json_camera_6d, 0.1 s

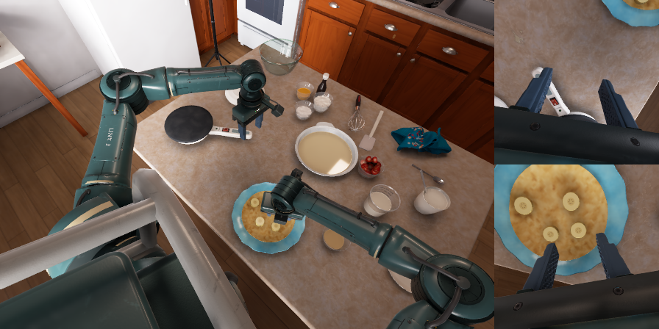R 97 150 724, 3 42 91, 97 19 -12, 49. L 12 -112 782, 0 53 85, -71 60 -37, 60. Base. Camera 811, 0 -53 -85
{"right": {"position": [0.097, 0.150, 0.724], "rotation": [0.226, -0.887, 0.402, 0.974, 0.193, -0.123], "gripper": 0.049}, "left": {"position": [0.012, -0.112, 0.782], "rotation": [0.704, 0.603, -0.375, -0.710, 0.596, -0.374], "gripper": 0.060}, "base": [0.000, 0.000, 0.000]}

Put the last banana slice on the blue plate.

{"right": {"position": [0.097, 0.128, 0.689], "rotation": [0.225, -0.885, 0.407, 0.974, 0.191, -0.123], "gripper": 0.070}, "left": {"position": [0.012, -0.112, 0.783], "rotation": [0.706, 0.603, -0.373, -0.709, 0.597, -0.377], "gripper": 0.060}, "base": [0.000, 0.000, 0.000]}
